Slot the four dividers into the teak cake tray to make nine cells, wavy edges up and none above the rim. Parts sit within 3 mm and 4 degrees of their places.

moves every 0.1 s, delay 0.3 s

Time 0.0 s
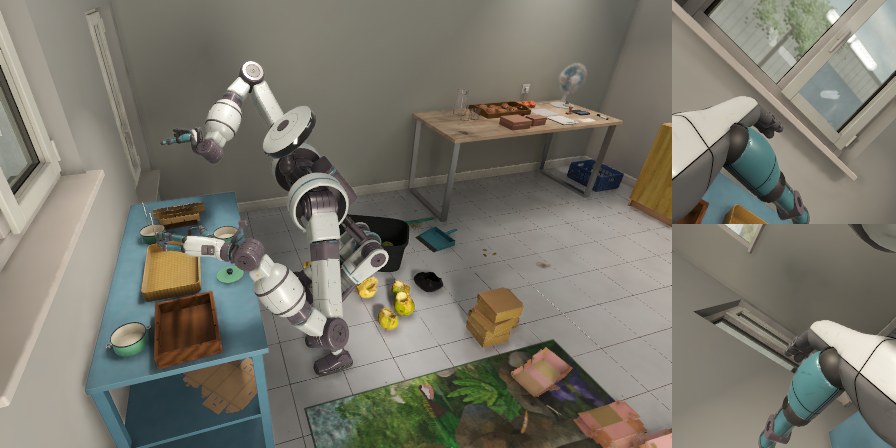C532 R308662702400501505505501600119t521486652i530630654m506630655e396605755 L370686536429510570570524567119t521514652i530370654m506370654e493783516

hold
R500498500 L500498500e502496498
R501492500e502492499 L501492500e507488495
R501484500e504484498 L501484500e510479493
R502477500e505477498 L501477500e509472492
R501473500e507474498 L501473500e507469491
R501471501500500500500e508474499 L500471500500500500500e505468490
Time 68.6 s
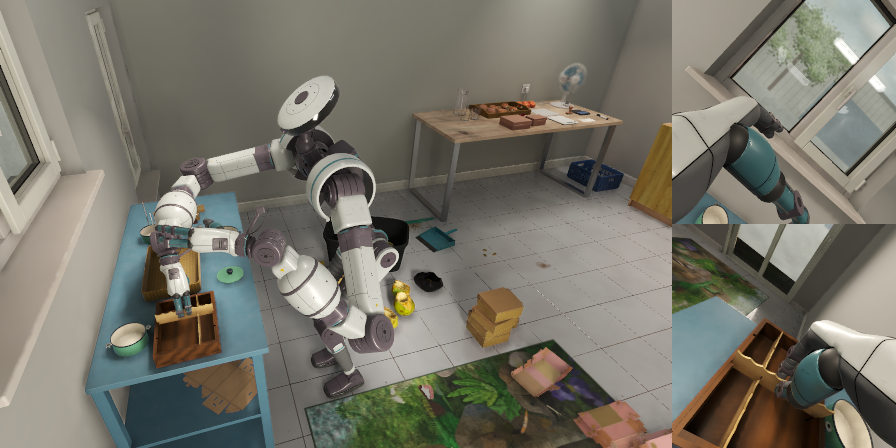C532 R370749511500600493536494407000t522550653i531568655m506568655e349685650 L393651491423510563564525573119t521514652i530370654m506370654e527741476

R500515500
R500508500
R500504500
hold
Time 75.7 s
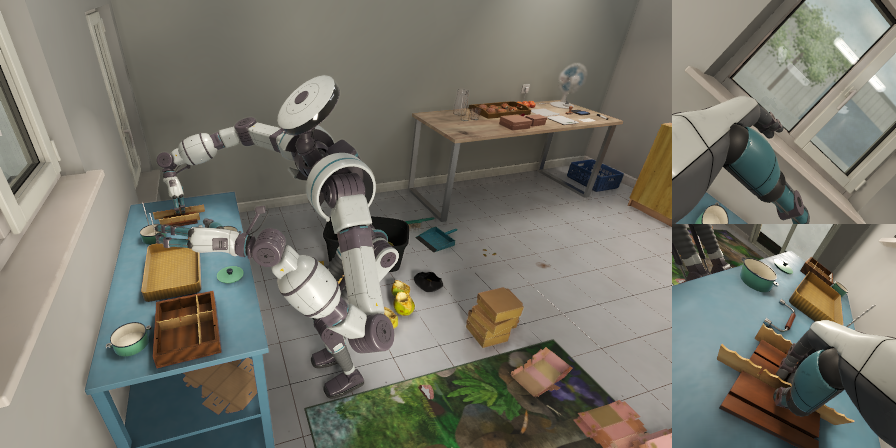C532 R299758703500600500536500407013t521541653i530575655m506574654e388670749 L393651491423510563564525573119t521514652i530370654m506370654e527741476

Rt500505500i500494500m500495500
Rt500506500i500494500m500494500
Rt500506500i500494500m500494500
Rt500501500i500497500m500498500
Rt501509496i500494497m500498498
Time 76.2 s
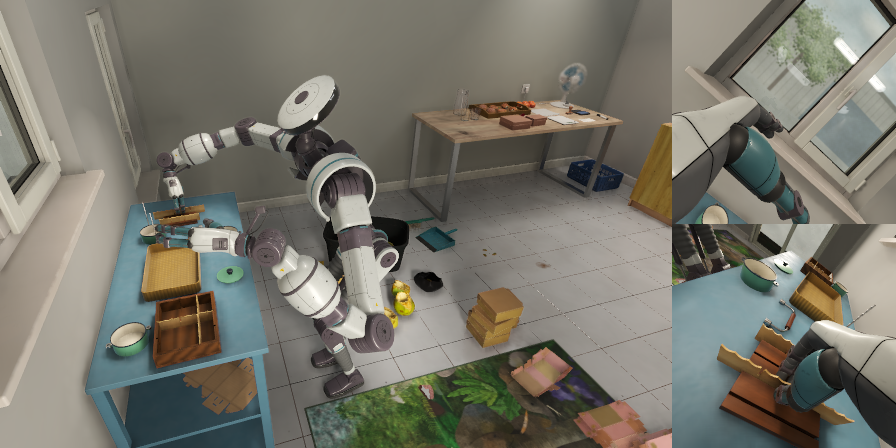C532 R299758703500600500536500407005t521545654i530570655m506570655e388670749 L393651491423510563564525573119t521514652i530370654m506370654e527741476

Rt502518493i500489495m500495497
Rt503524490i499485493m500493496
hold
Rm501492496
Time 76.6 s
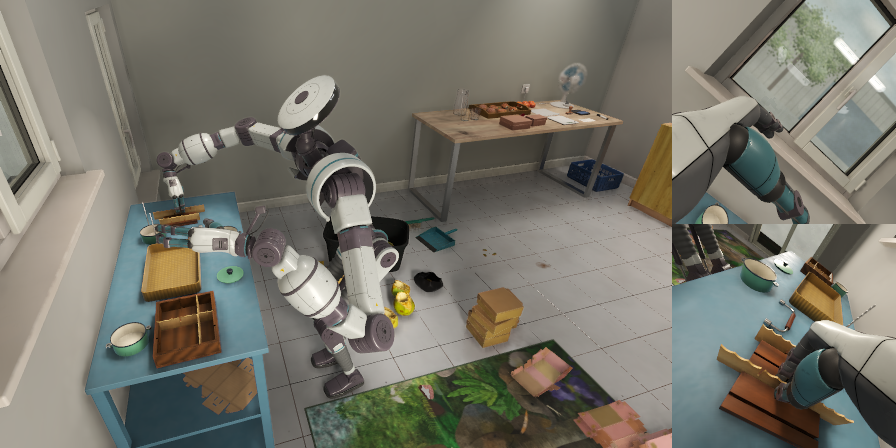C532 R299758703500600500536500407000t521547654i530566655m506567655e388670749 L393651491423510563564525573119t521514652i530370654m506370654e527741476

hold
hold
Rt504522492i500488495
Rt505522492
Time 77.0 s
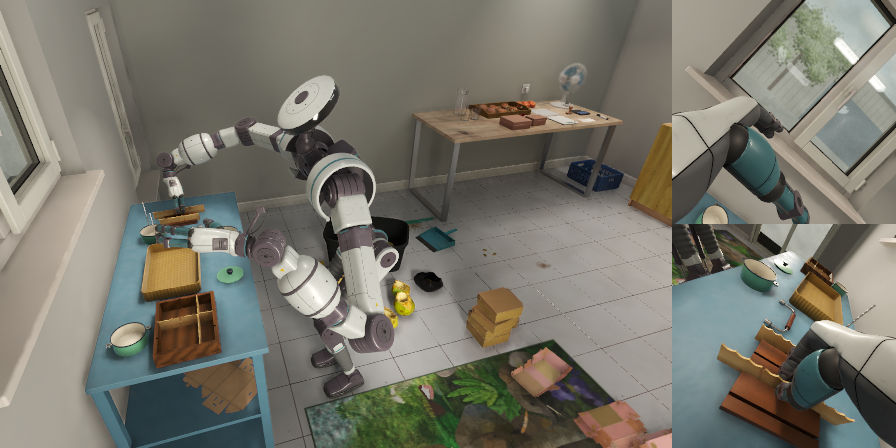C532 R299758702500600500536500407000t521549653i529566655m505567654e388670749 L393651491423510563564525573119t521514652i530370654m506370654e527741476

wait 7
R500498501
R500494501
R500485500
R500477500
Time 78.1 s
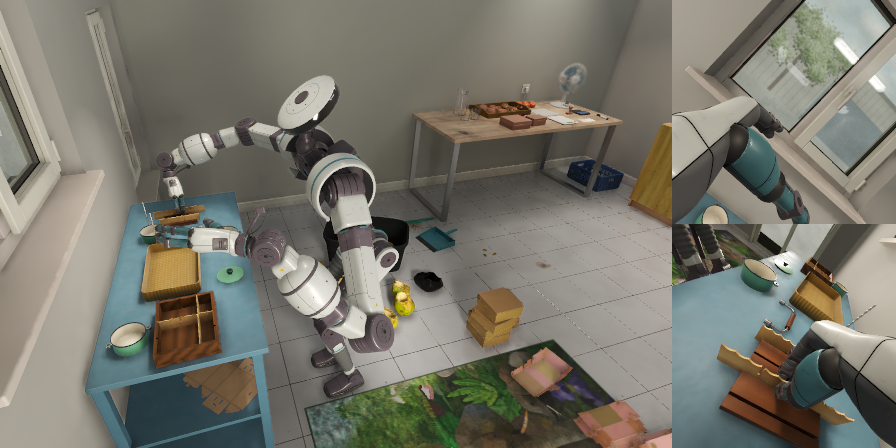C532 R299758703500600500536500407000t522549653i530567655m506567654e388670749 L393651491423510563564525573119t521514652i530370654m506370654e527741476

R501469499
R503465498499499500500
R508465493499494502500
R515469487498489503500
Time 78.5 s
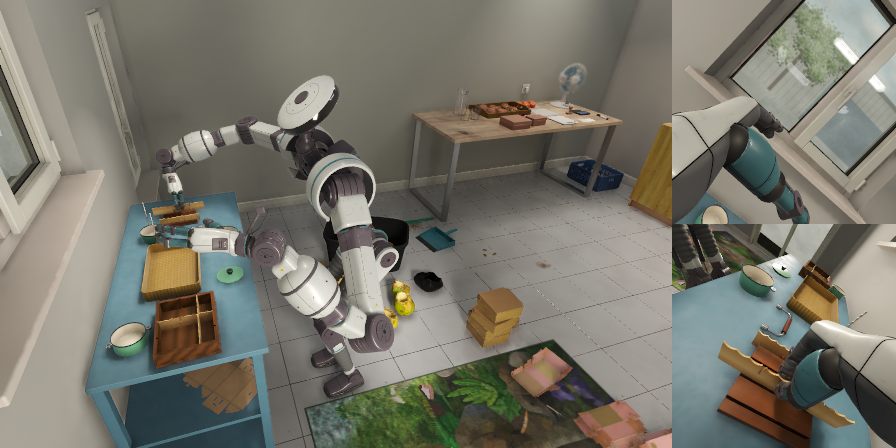C532 R299752703500600500536500407000t522549653i530567655m506567654e389669750 L393651491423510563564525573119t521514652i530370654m506370654e527741476

R525476477498482506500
R533481470498476508500e514490511
R540484460499469510500
R542484454500465510500
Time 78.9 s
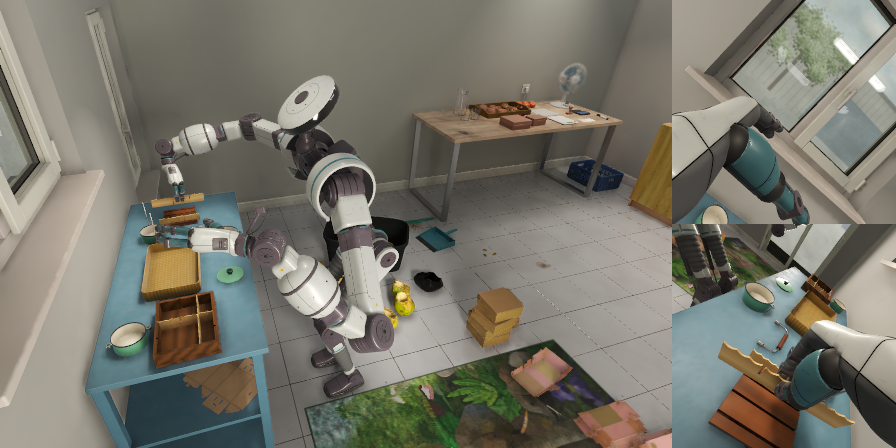C532 R303738699496600499545500411000t522549653i530567655m506567654e393665753 L393651491423510563564525573119t521514652i530370654m506370654e527741476

R542486449501462510500
R539486447502462510500
R535490445504462509500
R532492444506462508500e472500478
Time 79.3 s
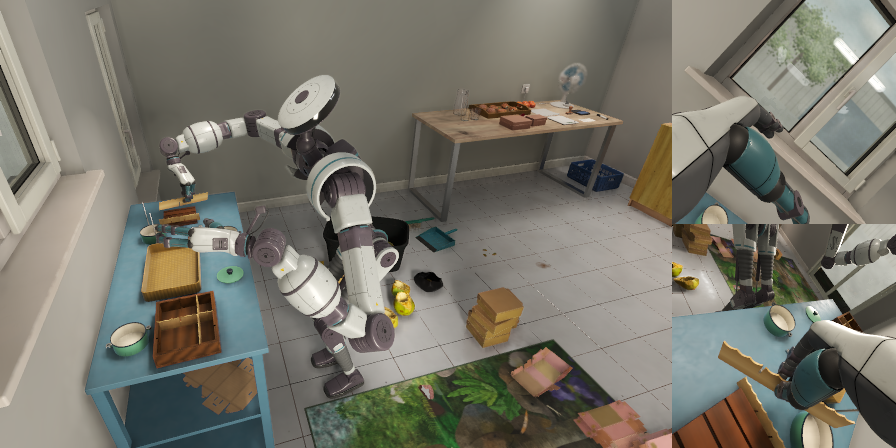C532 R319732683483598494578510438000t522549653i530567655m506567654e397662757 L393651491423510563564525573119t521514652i530370654m506370654e527741476

R529496442508462506500e462499468
R526498442509463504500e457500461
R523500441510463504500e453502453
R521500441510463504500e453500448
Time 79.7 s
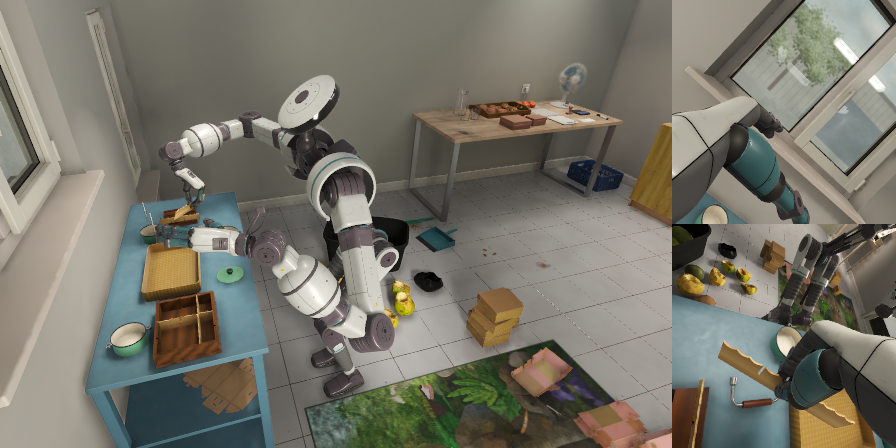C532 R333727661474596489596524488000t522549653i530567655m506567654e391662753 L393651491423510563564525573119t521514652i530370654m506370654e527741476

R519500440509463504500
R518499440509464504500
R516500439510464504500e458485430
R515500438510463504500e462465425
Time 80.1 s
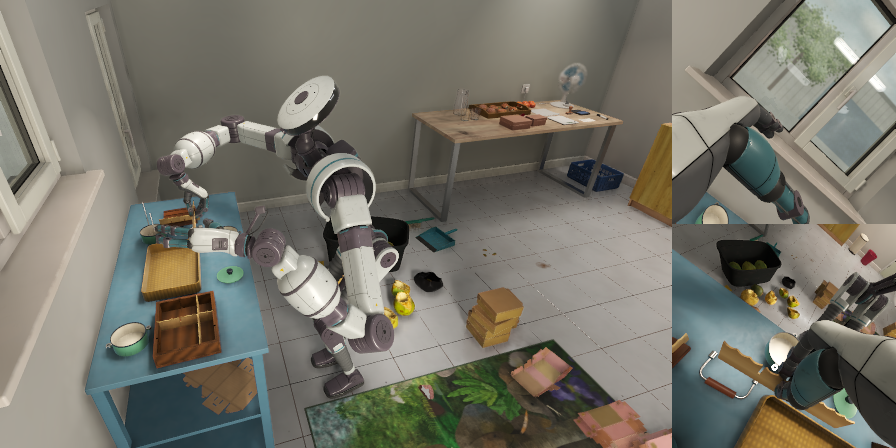C532 R341727641474596489589529534000t522549653i530567655m506567654e373662735 L393651491423510563564525573119t521514652i530370654m506370654e527741476

R512498437509463504500e468448417
R511499438509463505500e476449416
R510500439509464505500e483464416
R510498438509464505500e489468418
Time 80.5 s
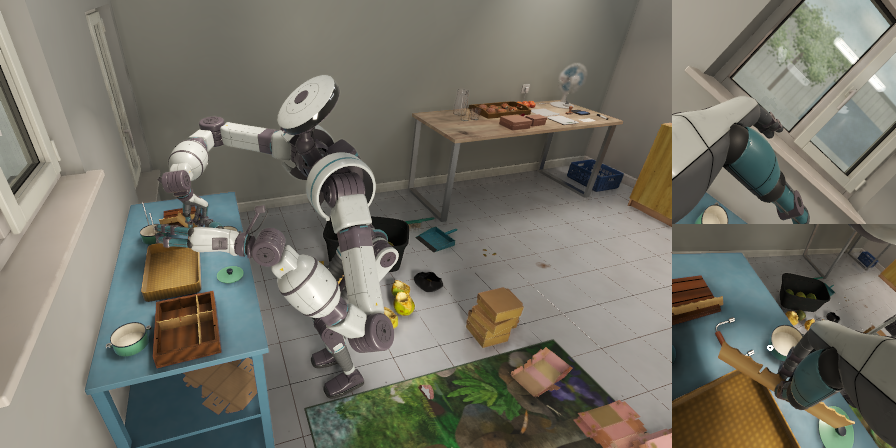C532 R348727613474596488553524582000t522549653i530567655m506567654e356656707 L393651491423510563564525573119t521514652i530370654m506370654e527741476

R509500440509464505500e497469420
R508499440509464505500e502472426
R508499439509464505500e509469427
R508498438508464505500e514470430
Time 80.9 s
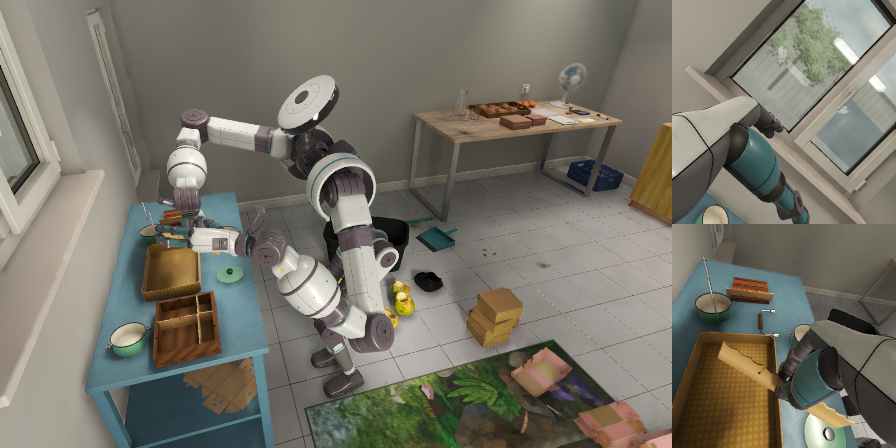C532 R352727588474596488504513599000t522549653i530567655m506567654e348640673 L393651491423510563564525573119t521514652i530370654m506370654e527741476

R508499438508463505500e515478439
R509499438509463504500e513492448
R508502439509463503500e511501456
R508504438509463502500e511502461
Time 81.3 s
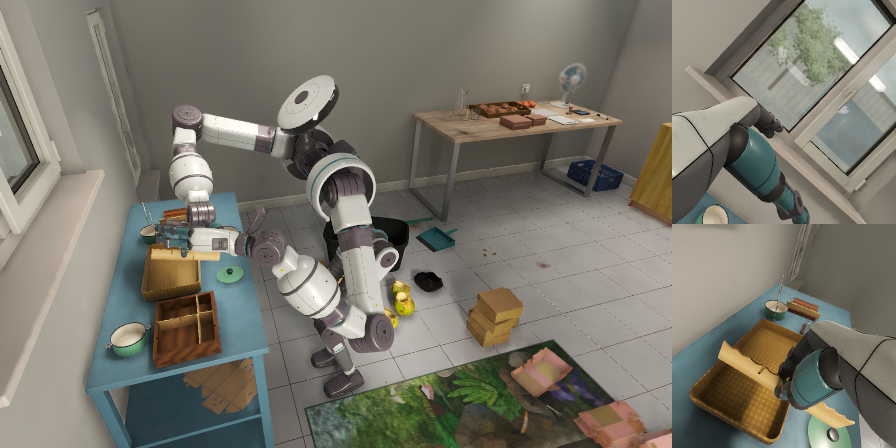C532 R355727564474596489455498589000t522549653i530567655m506567654e351627643 L393651491423510563564525573119t521514652i530370654m506370654e527741476

R508507438509462500500e512500465
R509509438509462498500e511499471
R510512439508462495500e503514482
R510515440508462493500e498525488
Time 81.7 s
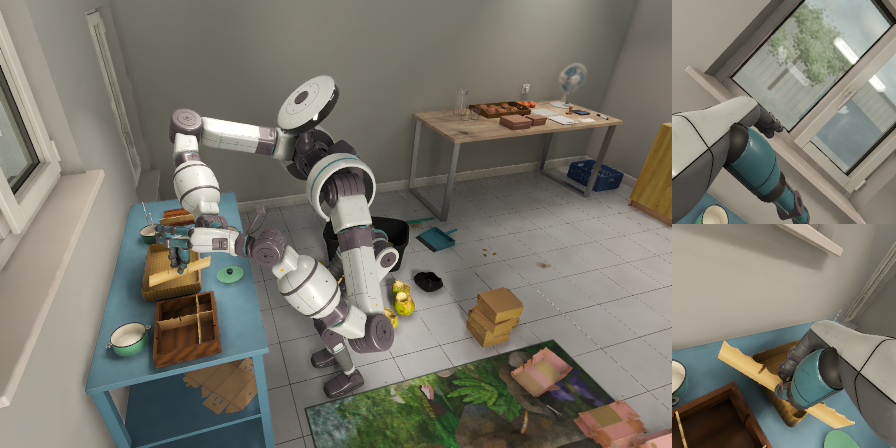C532 R357728542476596490421486559000t522549653i530567655m506567654e356625623 L393651491423510563564525573119t521514652i530370654m506370654e527741476

R510516445506465492500
R509515451504468492500
R508514462502475493500
R507516472501482495500
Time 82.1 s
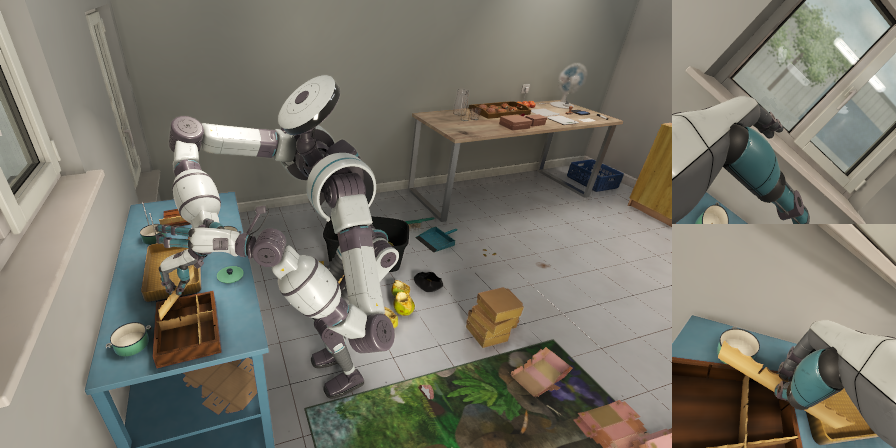C532 R363734515488599496401488502000t522549653i530567655m506567654e359629612 L393651491423510563564525573119t521514652i530370654m506370654e527741476

R504513484500489496500
R501508492499494497500
R499504498
hold
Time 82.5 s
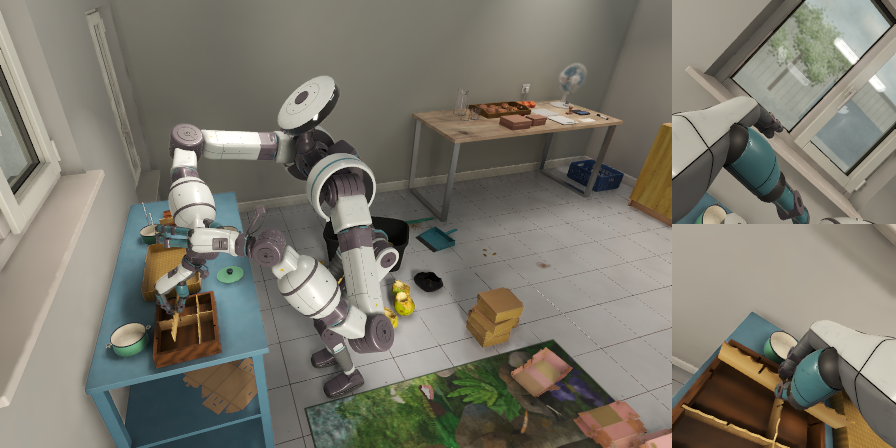C532 R367740500496600499405496470000t522549653i530567655m506567654e360635607 L393651491423510563564525573119t521514652i530370654m506370654e527741476

hold
hold
hold
R500502500500500501500
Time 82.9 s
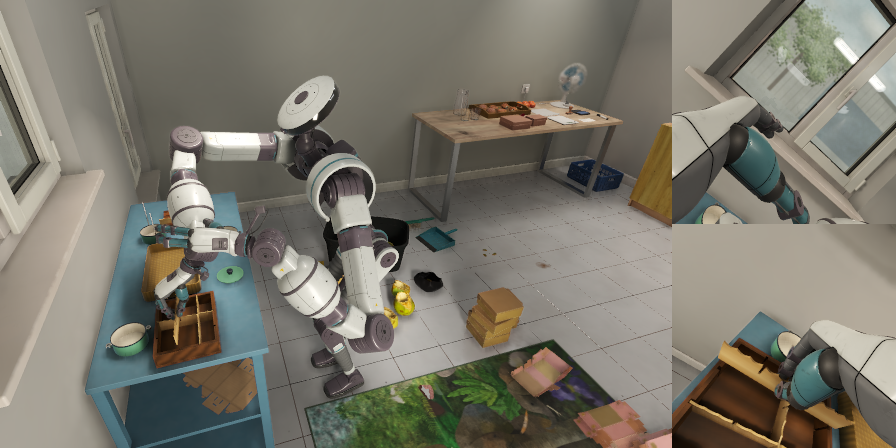C532 R367741499498600498406498467000t522549653i530567655m506567654e359637608 L393651491423510563564525573119t521514652i530370654m506370654e527741476

R500504501
R500509503499498502500
R500512505499498503500e496514503
R500512505500498503500e494518506
R500510503500499502500e495519504
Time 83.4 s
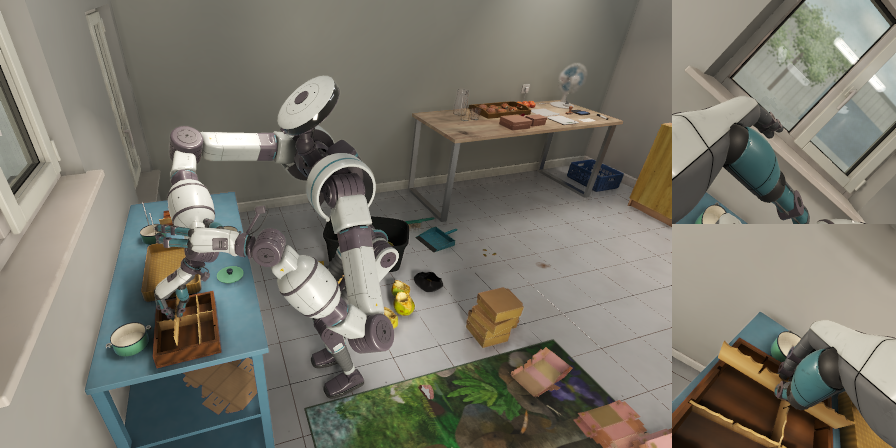C532 R367742499498600498406497467000t522549653i530567655m506567654e359637607 L393651491423510563564525573119t521514652i530370654m506370654e527741476

R500508501e497511503
R501508500e499507500
R500504499e500504499
hold
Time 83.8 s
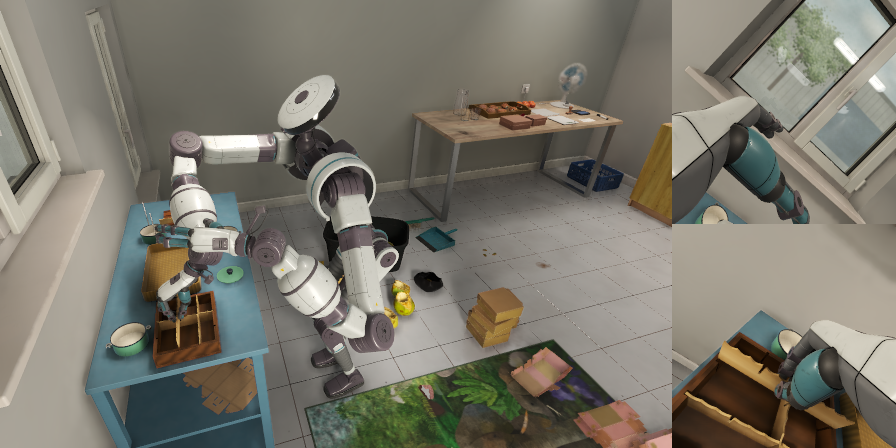C532 R366746501494600497407494464000t522549653i530567655m506567654e357643609 L393651491423510563564525573119t521514652i530370654m506370654e527741476

R500501500
hold
hold
hold
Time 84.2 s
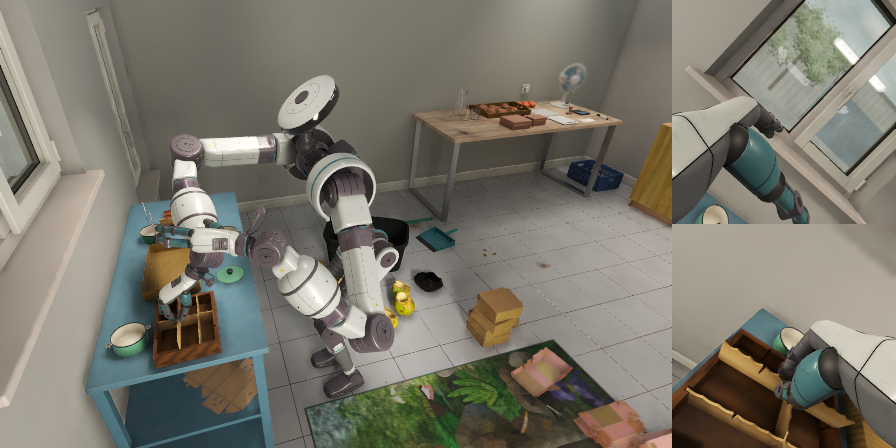C532 R367749501494600497407493464000t522549653i530567655m506567654e357645609 L393651491423510563564525573119t521514652i530370654m506370654e527741476

R500501500
R500503500500500501500
R500507500
R501511500500499501500
R500515500
R500516500
